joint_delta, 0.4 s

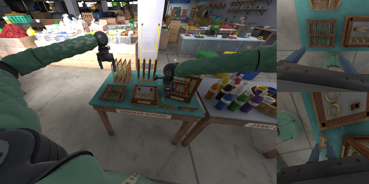R joints 106 22 -117 107 -81 66 -23, 697 31 887, 0 0 -100, 98 22 0, 22. L joints 90 75 -81 111 93 -98 37, 676 492 1031, 0 0 -100, 0 -100 0, 110. Torso joints 617. Base. Head 21 42. Camera 141 34 1383, 69 26 -67, 35 -93 0

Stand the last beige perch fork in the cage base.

R482404530373541522470478 L501499500502500499502500 B500500500
